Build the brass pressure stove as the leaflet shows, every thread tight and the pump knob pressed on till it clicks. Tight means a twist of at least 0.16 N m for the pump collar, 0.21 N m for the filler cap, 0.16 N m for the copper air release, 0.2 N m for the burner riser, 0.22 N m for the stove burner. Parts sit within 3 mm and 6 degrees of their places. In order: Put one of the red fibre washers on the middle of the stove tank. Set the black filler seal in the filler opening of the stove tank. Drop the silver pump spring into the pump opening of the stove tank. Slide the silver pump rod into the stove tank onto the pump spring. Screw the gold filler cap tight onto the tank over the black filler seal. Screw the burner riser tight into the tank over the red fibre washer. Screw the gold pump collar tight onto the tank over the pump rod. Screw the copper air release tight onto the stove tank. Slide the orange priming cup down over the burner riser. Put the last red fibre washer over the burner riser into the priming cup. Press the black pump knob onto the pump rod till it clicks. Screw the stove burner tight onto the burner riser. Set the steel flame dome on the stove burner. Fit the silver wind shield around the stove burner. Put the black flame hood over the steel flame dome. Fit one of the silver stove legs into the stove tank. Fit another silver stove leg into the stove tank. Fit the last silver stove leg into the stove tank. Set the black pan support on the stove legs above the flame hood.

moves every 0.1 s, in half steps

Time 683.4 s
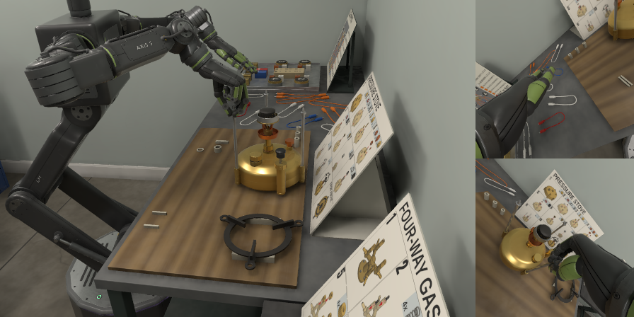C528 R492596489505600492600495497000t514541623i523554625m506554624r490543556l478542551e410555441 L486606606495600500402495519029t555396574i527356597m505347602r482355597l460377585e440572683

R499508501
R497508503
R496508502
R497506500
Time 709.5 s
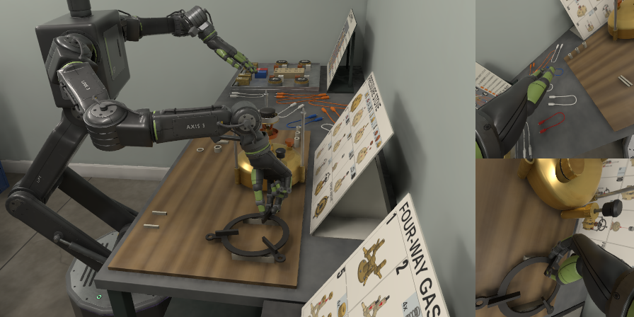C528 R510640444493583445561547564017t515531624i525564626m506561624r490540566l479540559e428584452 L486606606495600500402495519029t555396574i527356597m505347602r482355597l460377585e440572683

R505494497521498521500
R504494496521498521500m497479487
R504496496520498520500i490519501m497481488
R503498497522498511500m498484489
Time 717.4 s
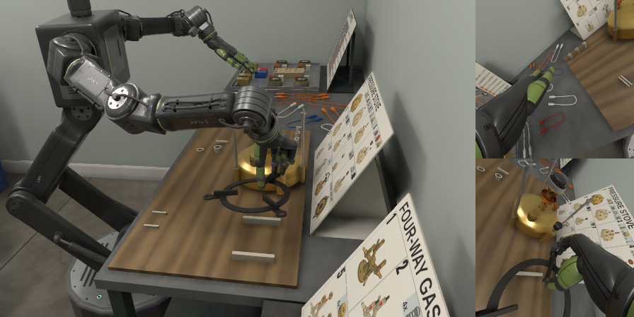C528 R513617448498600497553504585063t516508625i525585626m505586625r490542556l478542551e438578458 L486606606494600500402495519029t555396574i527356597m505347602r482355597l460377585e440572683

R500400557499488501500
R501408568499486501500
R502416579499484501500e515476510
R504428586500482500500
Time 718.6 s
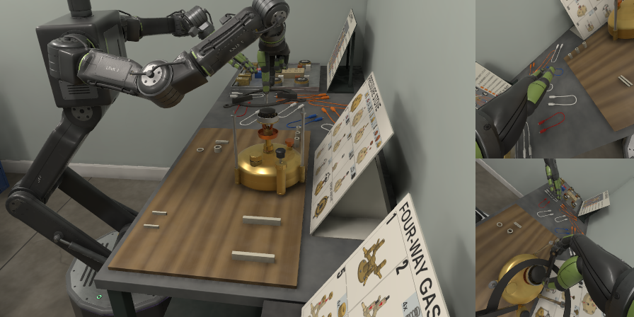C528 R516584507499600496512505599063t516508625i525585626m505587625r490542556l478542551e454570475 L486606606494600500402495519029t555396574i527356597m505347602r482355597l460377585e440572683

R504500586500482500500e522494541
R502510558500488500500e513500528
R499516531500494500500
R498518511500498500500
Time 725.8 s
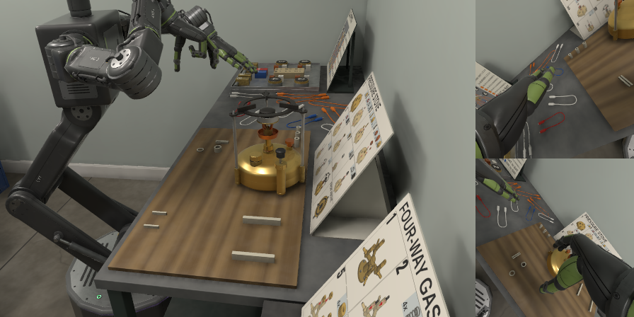C528 R467577537501600500598499520088t515495625i524598625m506599626r490540566l479539560e443559461 L486606606495600500402495519029t555396574i527356597m505347602r482355597l460377585e440572683

R497498500500500500500
hold
hold
hold
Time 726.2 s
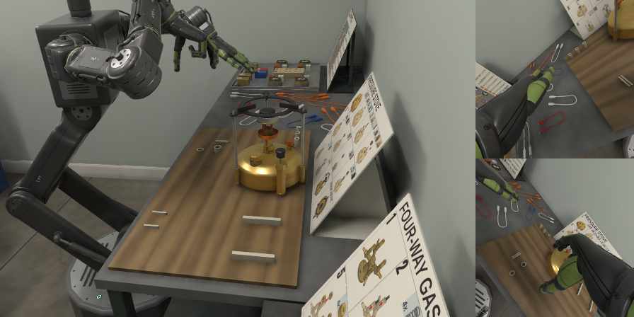C528 R466577537501600500598499520088t515495625i524598625m506599626r490540566l479539560e443559461 L486606607495600500402495519029t555396574i527356597m505347602r482355597l460377585e440572683

hold
hold
hold
hold
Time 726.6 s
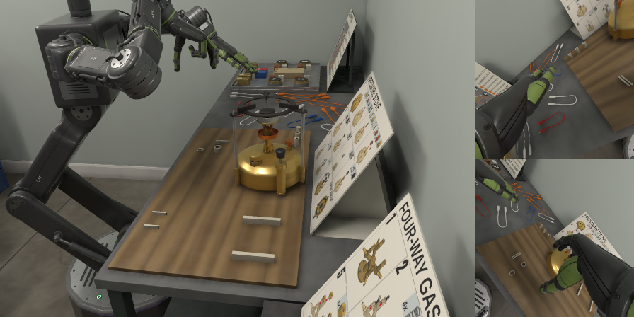C528 R466577537501600500598499520088t515495625i524598625m506599626r490540566l479539560e443559461 L486606607495600500402495519029t555396574i527356597m505347602r482355597l460377585e440572683

done
